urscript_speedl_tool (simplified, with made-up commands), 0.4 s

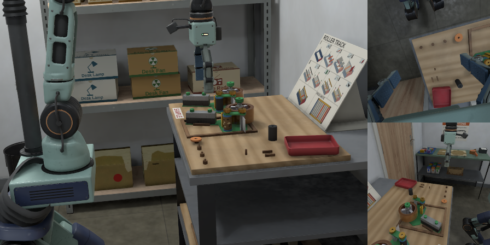R 39 378 1493, 0 100 0, -13 0 99, 138. Base. Camera 614, -2 31 95, 100 5 0

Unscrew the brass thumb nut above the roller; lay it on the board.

speedl(in_tool([0.000, 0.000, 0.000, 0.00, 0.00, 0.00]), a=5)
rq_move(0)
set_base([0.114, 0.117, -0.019])
